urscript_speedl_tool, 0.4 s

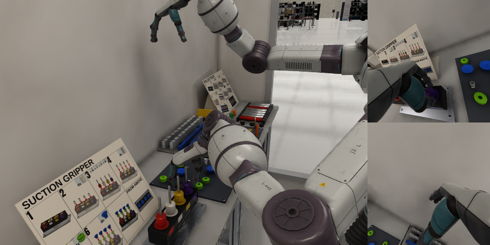R -70 87 1227, 0 100 0, -91 0 42, 119, tips 21 -14 152, 30 130 154, 6 130 155. L -11 560 847, 1 100 -2, 100 -1 3, 22, tips 22 -37 152, 33 -80 154, 8 -79 153. Base. Camera 670, -1 36 93, 100 4 0

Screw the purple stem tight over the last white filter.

speedl(in_tool([0.000, 0.000, 0.000, 0.00, 0.00, 0.00]), a=5) # right
rq_move(0) # right
set_thumb([0.000, 0.000, 0.000]) # right
set_index([0.000, 0.000, 0.000]) # right
set_middle([0.000, 0.000, 0.000]) # right
speedl(in_tool([0.001, 0.000, 0.001, 0.01, 0.01, 1.73]), a=5) # left
rq_move(239) # left
set_thumb([0.002, -0.010, -0.005]) # left
set_index([0.000, 0.007, -0.002]) # left
set_middle([0.000, 0.004, -0.001]) # left
set_base([0.000, 0.000, 0.000])
